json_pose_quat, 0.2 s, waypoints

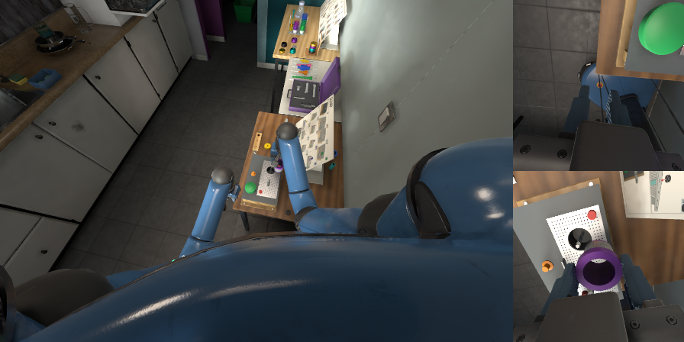R 481 -216 185, 2 0 -100, -47 -88 -1, 56. L 384 41 127, 0 0 -100, -50 -86 0, 24. Base. Camera 93 -14 905, 45 -10 -89, -22 -98 0
{"right": {"position": [0.481, -0.216, 0.185], "rotation": [0.000, -0.970, 0.242, -0.009], "gripper": 0.056}, "left": {"position": [0.384, 0.041, 0.127], "rotation": [0.001, -0.965, 0.261, -0.001], "gripper": 0.024}, "base": [0.000, 0.000, 0.000]}

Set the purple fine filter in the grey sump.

{"right": {"position": [0.507, -0.192, 0.155], "rotation": [0.003, -0.970, 0.242, -0.026], "gripper": 0.046}, "left": {"rotation": [-0.001, -0.964, 0.265, 0.000]}, "base": [0.000, 0.001, 0.000]}
